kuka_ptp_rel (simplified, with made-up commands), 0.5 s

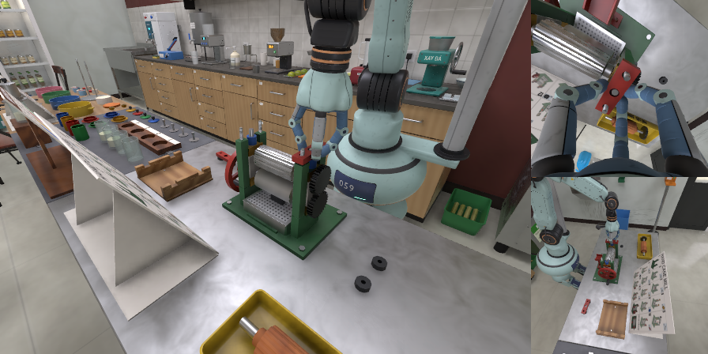R joints -10 0 112 -7 60 -76, 372 44 214, -2 -8 -100, 0 100 -8, 20, tips 0 -26 147, 10 10 143, -9 10 143. Torso joints 208. Base. Camera 751 278 424, -61 -59 -52, -69 72 -1

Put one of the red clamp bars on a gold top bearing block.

PTP_REL {A1 -0.10, A2 0.53, A3 0.47, A4 -0.10, A5 -0.97, A6 0.25}
GRIP(5.5)
SET_thumb({thumb_x 0.0, thumb_y -3.7, thumb_z 1.4})
SET_index({index_x 1.0, index_y 1.7, index_z 0.6})
SET_middle({middle_x -0.6, middle_y 2.2, middle_z 0.7})
